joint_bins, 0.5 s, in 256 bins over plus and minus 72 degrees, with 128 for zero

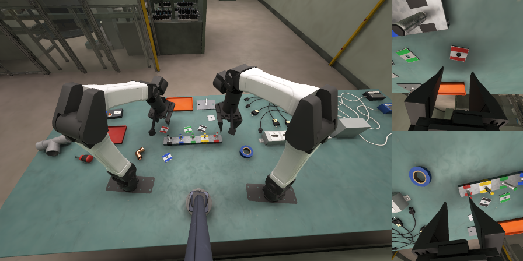R joints 36 13 90 77 89 30, 287 -108 923, 0 2 -100, -10 100 2, 49. L joints 17 4 116 40 92 4, 367 211 852, 33 -6 -94, 22 98 1, 60. Camera -88 5 1435, 58 4 -81, 6 -100 0

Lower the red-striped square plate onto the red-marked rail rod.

96 103 155 126 128 100 167 128 130 128 128 128 127 204
